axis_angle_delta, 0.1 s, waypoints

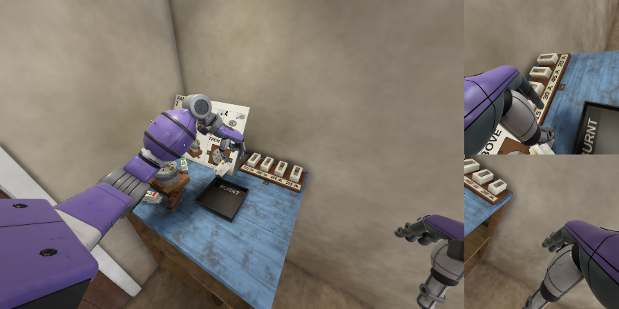R 434 -162 983, 0 0 -100, 100 0 0, 96, tips 15 -12 123, 21 106 124, 4 106 125, -13 107 122. L 571 284 953, 0 0 -100, -75 66 0, 20, tips 15 -22 124, 15 -71 125, 6 -43 73, -10 -41 66. Base. Head 31 35. Camera 175 46 1287, 70 43 -57, 52 -85 0

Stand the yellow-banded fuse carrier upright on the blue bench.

right position: 0.0 0.0 0.0; rotation: 0.15 -0.96 -0.23 0.1
left position: -1.0 1.9 0.2; rotation: -0.29 0.03 -0.96 0.1; gripper: 3.7; thumb: 0.0 1.4 0.0; index: 0.0 -1.4 0.0; middle: 0.0 0.0 0.1; ring: 0.0 0.0 0.0
base: 0.0 0.0 0.1
head: -1.0 0.8
